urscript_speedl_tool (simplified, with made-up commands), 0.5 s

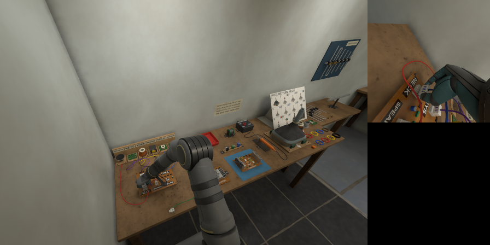R -213 739 433, -9 97 23, -94 -1 -34, 8, tips 10 25 104, 13 53 105, 5 38 53. Base. Camera 1544, 0 59 81, 100 0 0

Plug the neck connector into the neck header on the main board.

speedl(in_tool([0.006, -0.001, 0.007, -0.01, -0.18, 0.01]), a=5)
rq_move(255)
set_thumb([0.000, 0.002, 0.000])
set_index([0.000, 0.000, 0.000])
set_middle([0.000, 0.000, 0.000])
set_base([0.000, 0.000, 0.000])
